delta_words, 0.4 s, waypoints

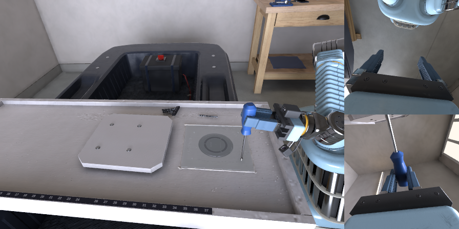R 174 353 457, -98 -19 7, -7 1 -100, 29. L 799 337 517, 0 100 0, 99 0 -13, 94. Camera 1298, -4 59 81, 100 7 0

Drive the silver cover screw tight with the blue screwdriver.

R down 5 away 1 cw 20 close 29 L right 0
